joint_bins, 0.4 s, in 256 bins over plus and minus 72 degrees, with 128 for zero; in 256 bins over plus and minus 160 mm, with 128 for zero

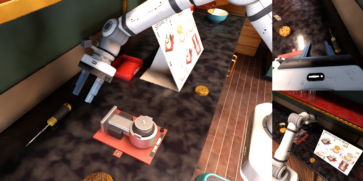R joints -11 41 85 60 53 73, 689 277 1062, 12 73 -67, 99 -16 0, 47. Torso joints 547. Base. Camera 319 640 1506, 34 -68 -65, -88 -47 2

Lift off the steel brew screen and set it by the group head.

125 101 167 134 113 124 154 128 128 128 128
